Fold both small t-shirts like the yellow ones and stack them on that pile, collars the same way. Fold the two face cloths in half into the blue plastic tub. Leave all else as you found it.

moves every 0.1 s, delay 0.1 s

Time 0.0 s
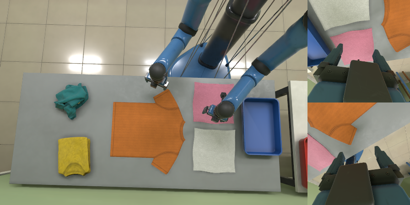C580 R502817332500600500409500542094e542782397 L579821289500600500409500542094e632781346

hold
B501498501
B503492502
B505484504
B508476507
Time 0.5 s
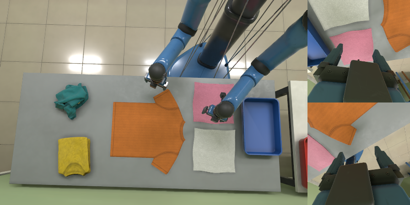C580 R501817332500600500409500542094e541782397 L578821289500600500409499542094e631781346

B511468509
B513461511
B515455512
B517449514
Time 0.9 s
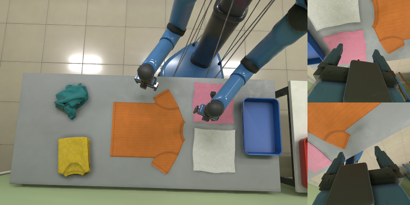C580 R487817330500600500408500539094e527782397 L565821290500600500408500539094e618781348

B519445516
B520441517
B521438517
B522436518
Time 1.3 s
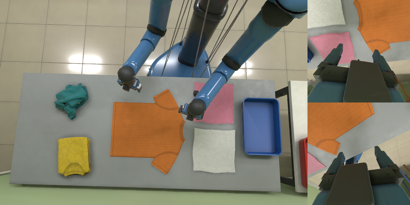C580 R464817327500600500406500535094e502782396 L544821291500600500406500535094e595781352

B522436518
B522435518
B522436518
B521439518
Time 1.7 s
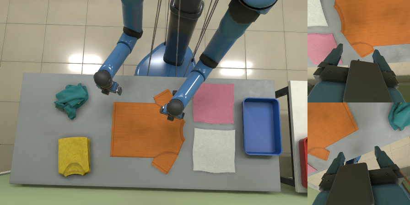C580 R437817323500600500404500529094e472782393 L519821291500600500404500529094e568781354

B520442517
B519445516
B517449514
B515455512
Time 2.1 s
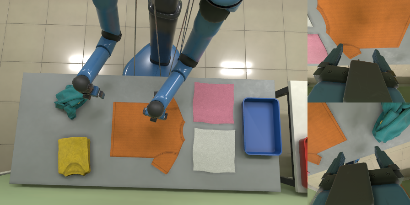C580 R415817317500600500403500524094e445782388 L498821289500600500403500524094e542781355

B513462511
B510469509
B507477507
B505484504
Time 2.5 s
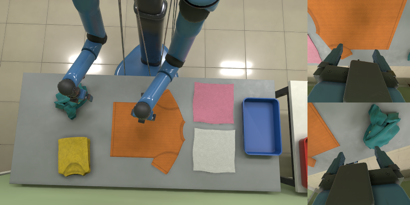C580 R400818313500600500402500521094e427782385 L484821288500600500402500521094e526781355

B503492502
hold
hold
hold
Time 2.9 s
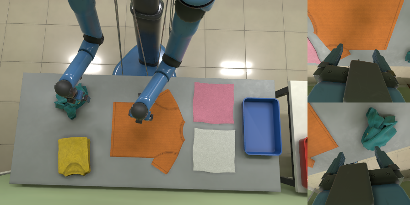C580 R398817312500600500402500521094e423782384 L482821287500600500402500521094e522781355

hold
hold
hold
R502501500500497500500 L502500502500502500500
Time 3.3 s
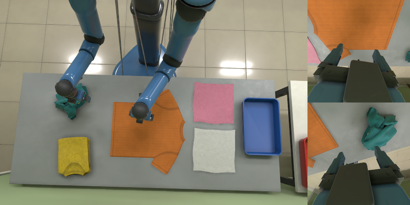C580 R398817312500600500402500521094e423782384 L483821287500600500402500521094e522781355

R505501500500494500496 L505501505500503500496
R507501500500493500500 L506502506500504500500
R508502499500492500493 L507502507500505500493
R509503499500490500500 L507502508500505500500
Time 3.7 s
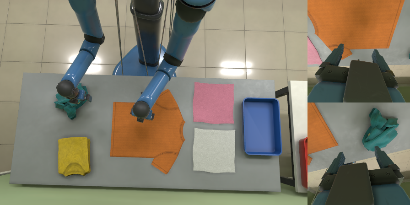C580 R401818311500600500401500510087e423782385 L485822290500600500404500527087e523782357

R509503499500489500497 L507502508500505500497
R509504499500489500500 L508502509500506500500
R511504500500488500496 L509502510500507500496
R512504500500486500500 L511503510500508500500
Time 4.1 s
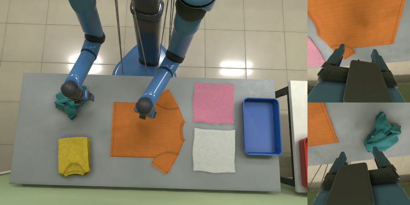C580 R405820311500600500400500495080e424783385 L488823293500600500406500534080e525782361

R513504499500485500496 L511503511500508500496
R513504499500485500500 L511504512500508500500
R513504499500485499495 L511504512500508500495
R513505499500484499500 L512504513500509499500
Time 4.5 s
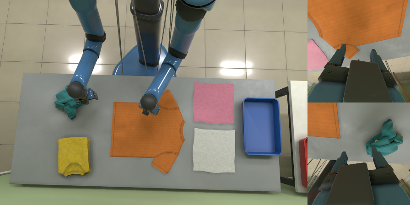C580 R411822311500600500405500470071e425783387 L494824299500600500412500547071e530783368

R514505498500483500495 L512503513500509499495
R514505498500483500500 L513503513500509500500
R515505499499483500496 L513504513500510500496
R516505499499483500500 L513504513500510500500
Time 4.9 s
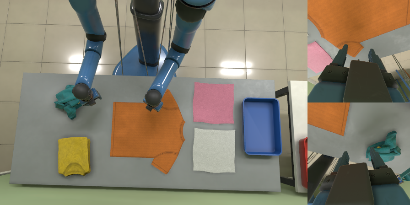C580 R417824310500600500416500445062e425783388 L499826305500600500420500560062e533783375

R515505499500483500495 L513504514500509500495
R514505499500483499500 L513504514500509500500
R514505498500483499495 L513504513500510500495
R515505499500483500500 L512504513500510500500
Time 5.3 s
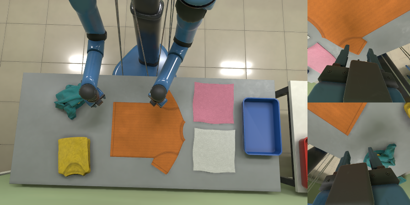C580 R423826309500600500431500428052e426783388 L504828310500600500428500570052e536782381

R515505499500483500496 L512504513500509500496
R514505499500483500500 L512504513500509499500
R513504498500484500496 L512503512500509499496
R513504499500485500500 L512503512500508500500
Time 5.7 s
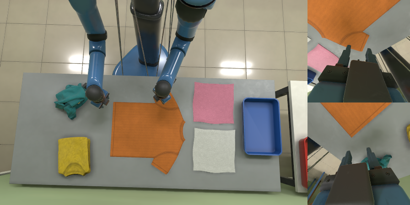C580 R430829309500600500452500412044e426783388 L510829315500600500439500580044e538781389

R512504499500486500497 L511503512500507500497
R512504499500487499500 L510503511500507500500
R511503499500487499497 L509503510500507500497
R510503499500488500500 L508503509500507500500
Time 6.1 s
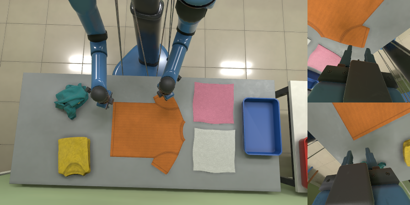C580 R435831308500600500472500404038e427783387 L514831320500600500449500586038e540779395

R509503499500489500500 L508502508500506500500
R508503499500490500500 L508502508500505500500
R508502499500491500496 L506502507500505499496
R507502499500493500500 L505501506500504499500
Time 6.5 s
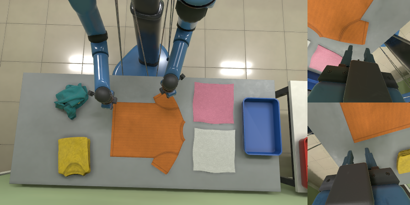C580 R440832308500600500491500400034e427783386 L518832324500600500458500591034e540778401

R505502500500494500500 L505501504500503500500
R503501500 L503501502500502500500
hold
L500500501
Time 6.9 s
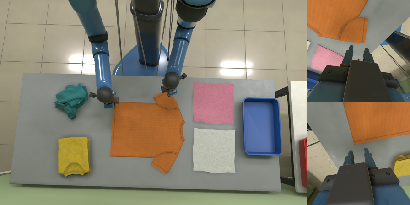C580 R441833308500600500496500400034e427783386 L519832326500600500461500592034e540777403

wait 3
R500502500 L500502500
R500508500e500509501 L500508500e499509499
R500516500e500518501 L500516500e499518499
R500522500e500522502 L500522500e499522500
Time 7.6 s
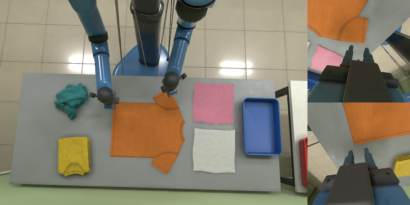C580 R441834307500600500496500400034e427784386 L519834326500600500461500592034e540778403

R500526500e500521502 L500526500e500521500
R500525500e500521502 L500525500e500521500
R500521500e500521501 L500520500e500521500
R500518500e500521501 L500518500e499521500
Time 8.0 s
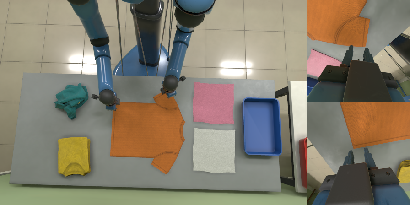C580 R441845308500600500496500400034e427794386 L519845326500600500461500592034e540788403

R500514500e500521500 L500514500e499521500
R500506500e500513500 L500507500e500513500
R500501500
hold
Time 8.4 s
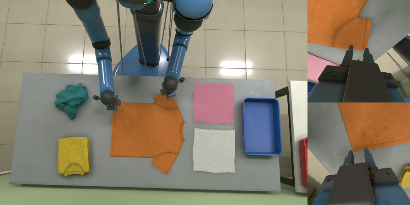C580 R441851308500600500496500400034e428802386 L520851326500600500461500592034e540796403

hold
hold
R500506500499499500500 L499506500500499500500
R499512500 L499512501500498500500
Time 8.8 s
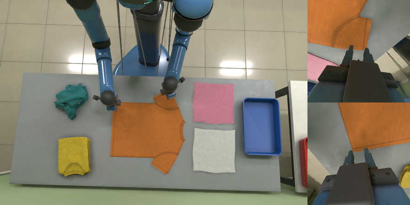C580 R441852307500600500496500400034e427801386 L519852326500600500460500592034e540796403

R499516501 L499516501500496500500
R499518501 L498518501500495501500
R499517501 L498517501500496501500
R499514500 L499514501500497500500
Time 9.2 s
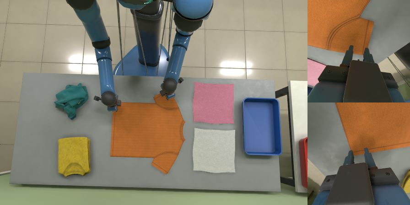C580 R441859308500600500497500400034e427802387 L519859326500600500455500589034e540796403

R499507500 L499507500
hold
R500500500 L500500500
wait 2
L500501500
